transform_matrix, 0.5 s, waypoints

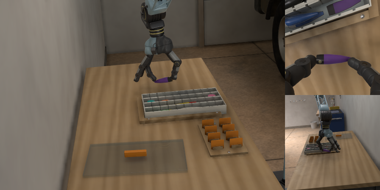R 498 -338 77, -7 7 -100, 72 -68 -10, 65, tips 0 -46 176, 30 111 167, 0 43 178, -30 111 167. Camera 1320 1208 723, -39 -84 -38, -89 45 -7
matrix: 0.685 0.725 -0.069 0.498 0.728 -0.682 0.068 -0.338 0.002 -0.097 -0.995 0.077; gripper: 0.065; thumb: 0.000 -0.046 0.176; index: 0.030 0.111 0.167; middle: 0.000 0.043 0.178; ring: -0.030 0.111 0.167

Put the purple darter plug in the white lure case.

matrix: 0.402 0.916 0.002 0.562 0.916 -0.402 -0.001 -0.255 0.000 0.003 -1.000 0.093; gripper: 0.062; thumb: 0.000 -0.044 0.175; index: 0.030 0.120 0.161; middle: 0.000 0.042 0.178; ring: -0.030 0.120 0.161
